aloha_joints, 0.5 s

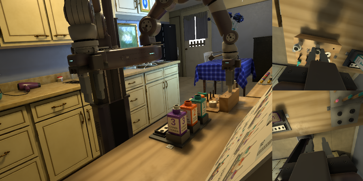R joints 40 22 19 124 0 15 -41, 285 -373 229, -1 1 -100, 1 -100 -1, 30. L joints 19 41 33 84 -1 21 -17, 439 321 126, 0 1 -100, 2 -100 -1, 18. Torso joints 877. Base. Camera 715 -634 347, -69 69 -23, 72 68 -11
[0.334, 0.724, 0.570, 1.472, -0.014, 0.373, -0.304, 0.19, 0.690, 0.376, 0.335, 2.170, 0.003, 0.269, -0.708, 0.32, 0.877, 0.000, 0.000, 0.000]

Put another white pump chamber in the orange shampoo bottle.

[0.334, 0.637, 0.554, 1.523, -0.012, 0.423, -0.306, 0.14, 0.691, 0.375, 0.336, 2.171, 0.004, 0.268, -0.710, 0.32, 0.877, 0.000, 0.000, 0.000]
